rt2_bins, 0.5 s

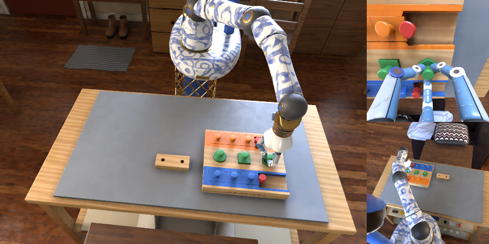R 624 288 73, 0 1 -100, 50 86 1, 12, tips 0 -14 144, 13 6 145, -13 6 144. Base. Camera 1152 31 843, -65 -6 -76, -9 100 1

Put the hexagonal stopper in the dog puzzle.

0 128 128 129 128 128 128 218 128 117 132 141 137 134 117 135 133 128 128 128
